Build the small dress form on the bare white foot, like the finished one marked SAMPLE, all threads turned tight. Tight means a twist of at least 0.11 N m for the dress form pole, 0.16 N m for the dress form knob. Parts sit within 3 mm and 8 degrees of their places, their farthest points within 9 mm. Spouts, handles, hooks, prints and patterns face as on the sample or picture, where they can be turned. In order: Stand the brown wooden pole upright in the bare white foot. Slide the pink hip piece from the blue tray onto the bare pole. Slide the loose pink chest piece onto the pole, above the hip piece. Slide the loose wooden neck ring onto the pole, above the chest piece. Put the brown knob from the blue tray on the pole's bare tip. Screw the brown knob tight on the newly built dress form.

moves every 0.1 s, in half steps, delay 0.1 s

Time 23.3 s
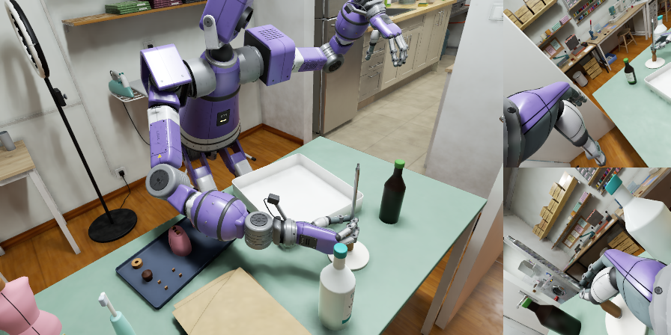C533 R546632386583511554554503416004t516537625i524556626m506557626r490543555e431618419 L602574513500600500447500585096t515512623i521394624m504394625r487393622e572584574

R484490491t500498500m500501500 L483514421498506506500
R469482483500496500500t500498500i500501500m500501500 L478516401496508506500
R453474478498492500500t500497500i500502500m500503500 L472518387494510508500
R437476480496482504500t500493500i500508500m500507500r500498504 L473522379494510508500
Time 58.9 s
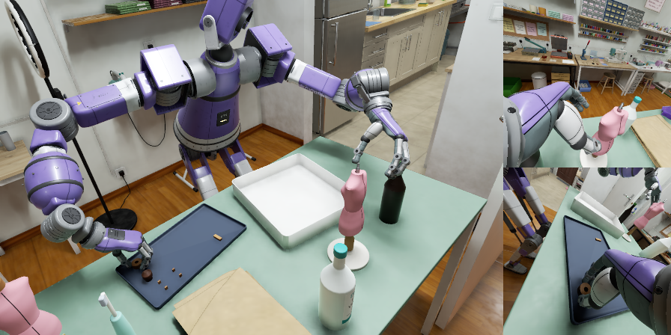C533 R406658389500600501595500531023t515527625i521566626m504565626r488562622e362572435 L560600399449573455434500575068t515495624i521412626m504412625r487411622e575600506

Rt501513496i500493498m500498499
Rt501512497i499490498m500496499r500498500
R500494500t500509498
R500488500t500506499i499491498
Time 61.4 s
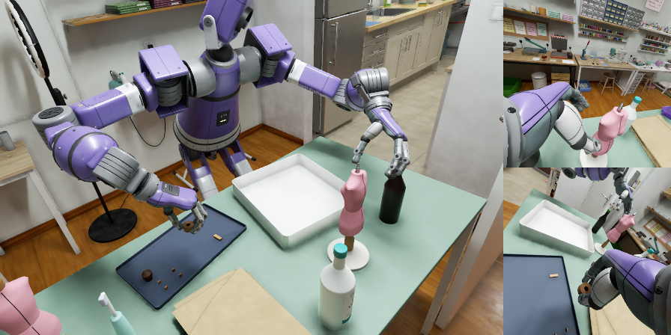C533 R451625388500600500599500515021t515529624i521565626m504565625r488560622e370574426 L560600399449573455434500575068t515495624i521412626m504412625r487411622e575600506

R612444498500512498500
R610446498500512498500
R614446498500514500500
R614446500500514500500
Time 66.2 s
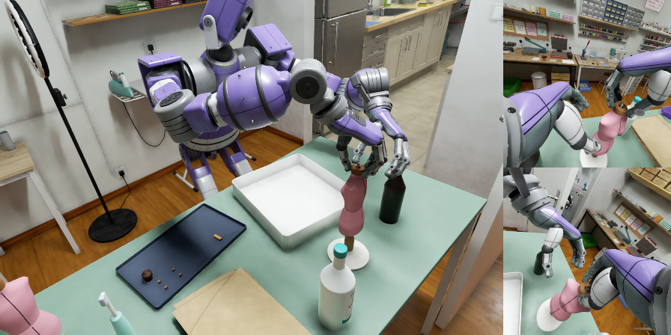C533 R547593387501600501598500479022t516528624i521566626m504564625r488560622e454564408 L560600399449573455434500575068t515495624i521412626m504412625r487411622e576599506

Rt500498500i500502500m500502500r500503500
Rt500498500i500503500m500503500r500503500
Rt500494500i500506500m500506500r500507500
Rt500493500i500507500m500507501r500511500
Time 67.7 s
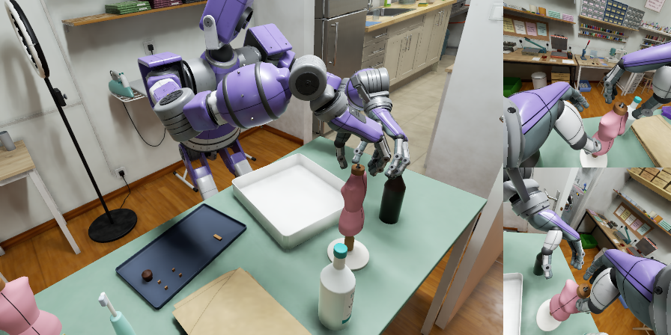C533 R547591387501600501598500479041t515519624i521575626m504575625r488575622e454563408 L560600399449573455434499575068t515495624i521412626m504412625r487411622e576599506

R470464459500502500500
R452476442
R430494437500504500500
R412514441500504500500
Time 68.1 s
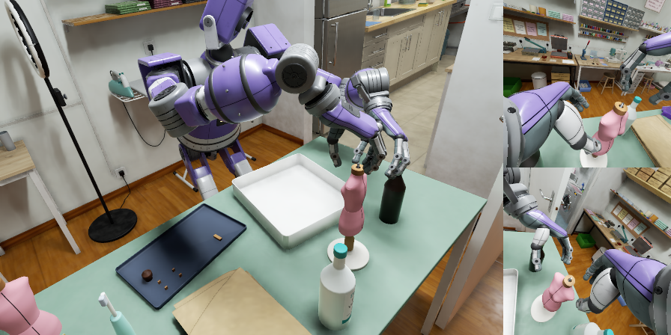C533 R540584378501600501598500478039t515520624i521574626m504574625r488575622e452560407 L560600399449573455434500575068t515495624i521412626m504412625r487411622e576599506

R398532456500504500500e403524476
R391542474500504500500
R388544488500504500500
R384550492500504502500
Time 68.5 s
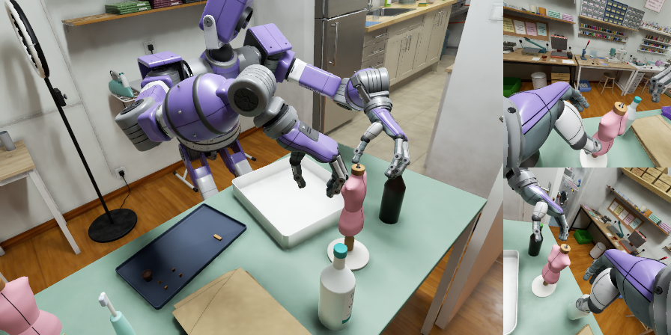C533 R519591370501600501597499475039t515520624i521574626m504574625r488574622e434565403 L560600399449573455434499575068t515495624i521412626m504412625r487411622e576599507

R384550492500504502500
R382550492500506502500
R382548492e389518526
R384550492502504500500
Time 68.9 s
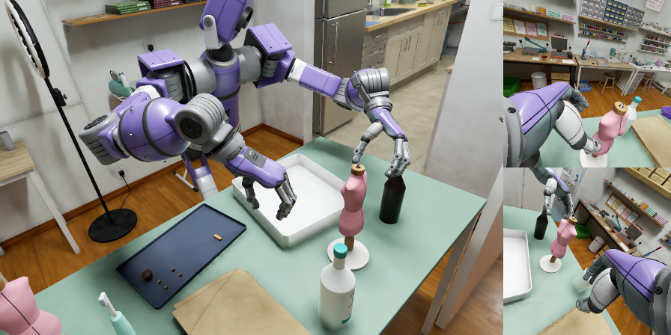C533 R495601368500600500596500471039t515520624i521574626m504574625r488574622e411573404 L560601399449573455434499575068t515495624i521412626m504412625r487411622e576599507

R386552496502504500500
R384554498502504500500
R386556504500504502500
R390560510500504502500
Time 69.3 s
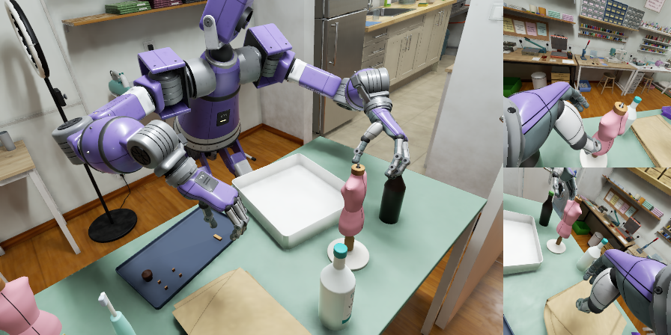C533 R472611367501600500595499469039t515520624i521574626m504574625r488574622e390576412 L560600399449573455434499575068t515495624i521412626m504412625r487411622e576599507

R395562518500504500500
R393566520500504500500
R395564522500504500500
R395564522502504502500
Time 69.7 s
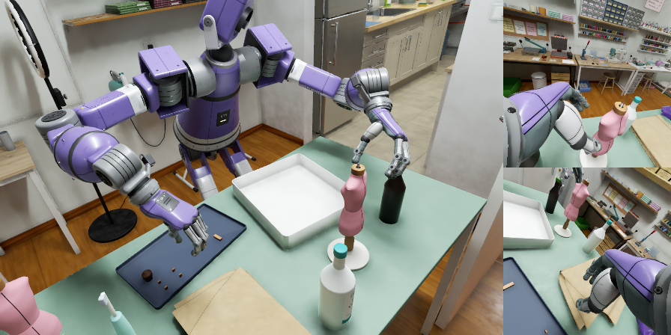C533 R449624371500600500594499466039t515520624i521574626m504574625r488574622e372575424 L560600399449573455434500575068t515495624i521412626m504412625r487411622e576599507

R395566522502504502500
R397566520500504500500
R403562518500504500500
R417550517500504500500
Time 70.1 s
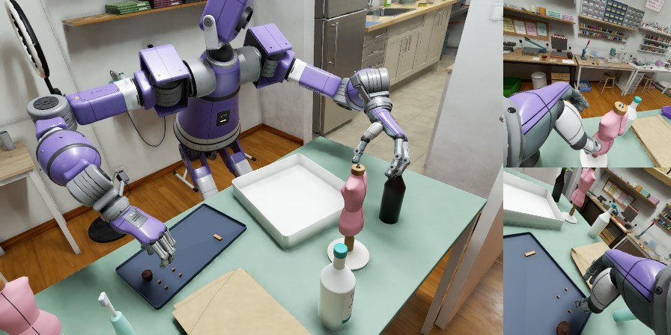C533 R428638375500600500593500464039t515520624i521574626m504574625r488574622e362569436 L560600399449573455434499575068t515495624i521412626m504412625r487411622e576599507

R442536512
R462524507
R482512503
hold
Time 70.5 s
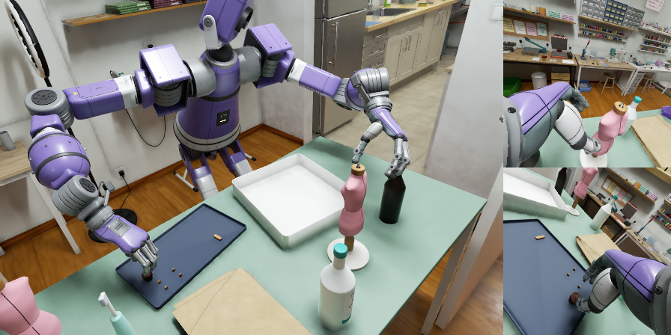C533 R417645377500600500593500462039t515520624i521574626m504574625r488574622e359566441 L560600399449573455434499575068t515495624i521412626m504412625r487411622e576599507

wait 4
R502500500
hold
hold
hold
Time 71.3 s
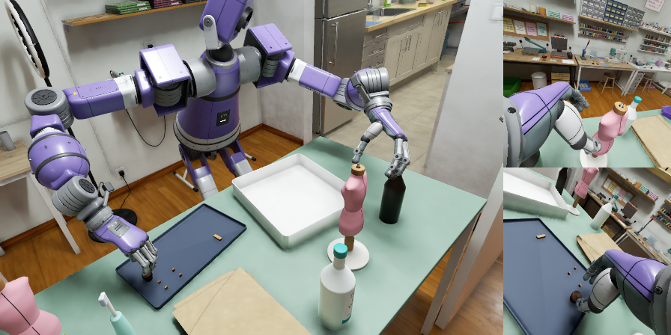C533 R417645377500600500593500462039t515520624i521574626m504574625r488574622e359566441 L560600399449573455434500575068t515495624i521412626m504412625r487411622e576599507

R500508500
R500516500
R500530498
R500538498
R500540500500502502500
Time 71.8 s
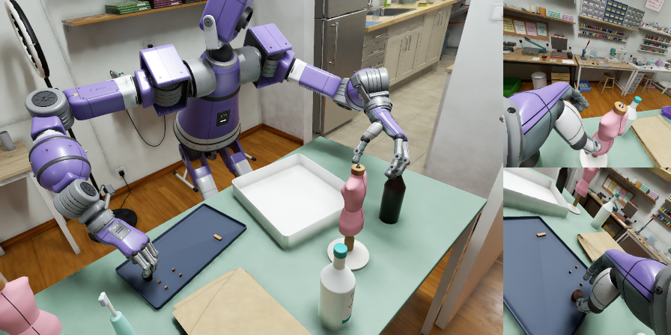C533 R417648377500600500593500462039t515520624i521574626m504574625r488574622e359567440 L560600399449573455434500575068t515495624i521412626m504412625r487411622e576599507

R500538500
R500528500
R498518500
hold
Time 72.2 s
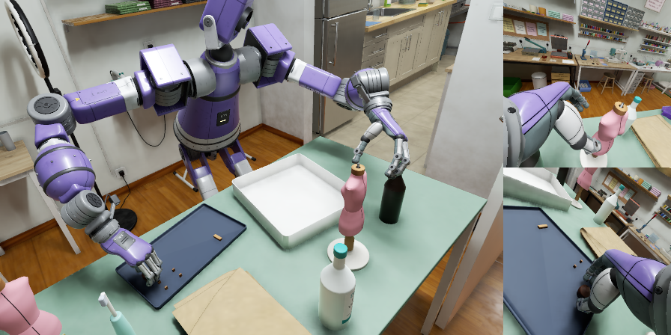C533 R417655377499600500592501462039t515520624i521574626m504574625r488574622e361569438 L560600399449573455434499575068t515495624i521412626m504412625r487411622e576599507

hold
hold
Rt500506500i500494500m500494500r500494500
Rt500511500i500488500m500489500r500488500
Rt500512500i500487500m500488500r500487500
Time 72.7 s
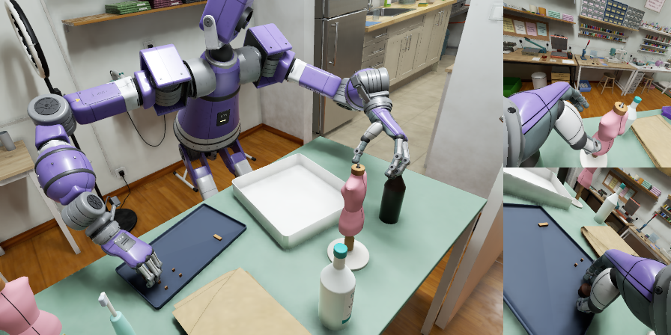C533 R417656377499600500592501462037t515521624i521573626m504573625r488573622e361570437 L560600399449573455434500575068t515495624i521412626m504412625r487411622e576599507

Rt500510500i500494500m500494500r500494500
Rt500499500m500497500r500495500
Rt500506498i499495498m500498499r500495500
Rt501512496i499491497m501496498
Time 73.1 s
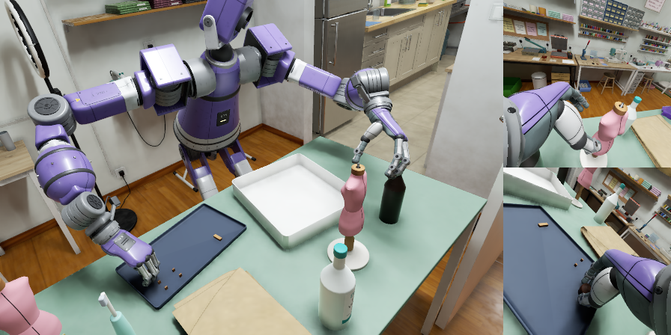C533 R417656377499600500592501462020t515529625i522564626m504564626r488562622e361570437 L560600399449573455434500575068t515495624i521412626m504412625r487411622e576599507

Rt501519494i499489497m501495498
R500498500t501517495
R500492500t501517495i499489497m500494498r500499500
R500482498m500493497
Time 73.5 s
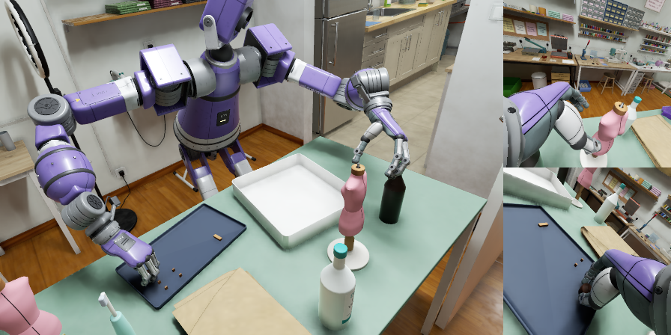C533 R417656377499600500592501462018t515530624i521562626m504564626r488557622e361570437 L560600399449573455434499575068t515495624i521412626m504412625r487411622e576599507

R500470500
R500462500
R500458500
R502464500
